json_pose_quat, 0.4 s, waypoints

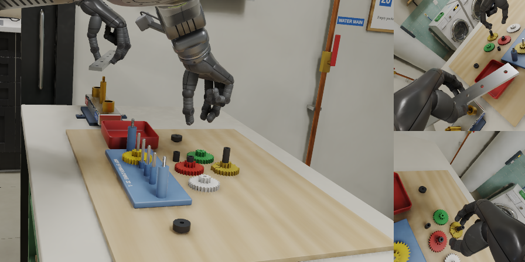R 551 23 121, -1 1 -100, 87 49 0, 36, tips 15 21 124, 24 73 126, 6 72 125, -10 40 64, -22 39 59. L 424 322 182, 0 0 -100, -94 35 0, 23, tips 15 -28 124, 24 -65 126, 6 -66 125, -10 -43 56, -22 -42 51. Base. Camera 194 -827 355, 37 89 -28, 93 -36 10
{"right": {"position": [0.551, 0.023, 0.121], "rotation": [0.007, -0.504, -0.863, -0.004], "gripper": 0.036, "thumb": [0.015, 0.021, 0.124], "index": [0.024, 0.073, 0.126], "middle": [0.006, 0.072, 0.125], "ring": [-0.010, 0.040, 0.064], "little": [-0.022, 0.039, 0.059]}, "left": {"position": [0.424, 0.322, 0.182], "rotation": [0.000, -0.571, 0.821, 0.000], "gripper": 0.023, "thumb": [0.015, -0.028, 0.124], "index": [0.024, -0.065, 0.126], "middle": [0.006, -0.066, 0.125], "ring": [-0.010, -0.043, 0.056], "little": [-0.022, -0.042, 0.051]}, "base": [0.000, 0.000, 0.000]}

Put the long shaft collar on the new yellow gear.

{"right": {"position": [0.612, 0.007, 0.090], "rotation": [0.002, -0.505, -0.863, -0.001], "index": [0.024, 0.074, 0.126], "middle": [0.007, 0.072, 0.125], "ring": [-0.010, 0.040, 0.066], "little": [-0.021, 0.039, 0.059]}, "left": {"gripper": 0.008, "thumb": [0.017, -0.048, 0.117], "index": [0.022, -0.053, 0.122], "middle": [0.006, -0.057, 0.121], "ring": [-0.011, -0.044, 0.056]}}
